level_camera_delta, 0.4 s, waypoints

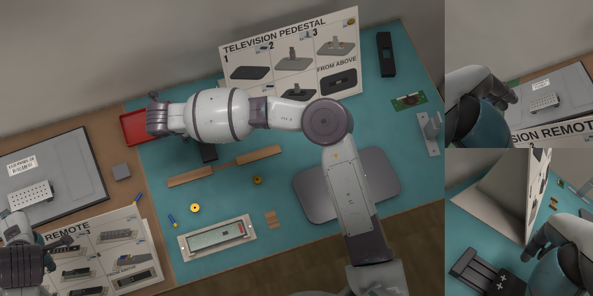R -112 1708 764, -2 100 0, 95 2 32, 58, tips 22 5 153, 22 112 155, 9 54 93. L -488 1421 362, 0 100 0, 61 0 -79, 119, tips 21 14 152, 30 -130 154, 6 -130 154. Base. Camera 1757, -3 92 39, 100 3 0

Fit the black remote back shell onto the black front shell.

R502516500500504498478t501516484i501485487m500500500 L501500500 B500500500
